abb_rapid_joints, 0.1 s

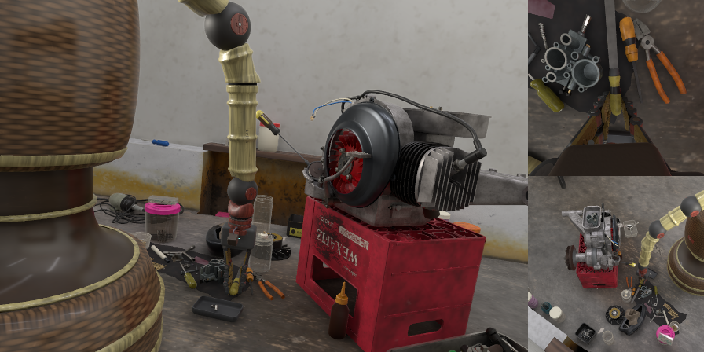R joints 12 114 2 58 -1 6 -47, 499 -99 26, 1 0 -100, 59 -81 1, 21. Torso joints 5. Camera -237 -807 538, 74 65 -18, 67 -74 10
MoveAbsJ [11.9,113.6,2.1,57.9,-1.4,5.7,-46.6], vmax, fine, tool0;
g_MoveTo 20.5;
Set_torso [4.7];

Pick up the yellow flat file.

MoveAbsJ [11.9,112.5,2.5,59.0,-1.3,5.2,-46.7], vmax, fine, tool0;
g_MoveTo 0.4;
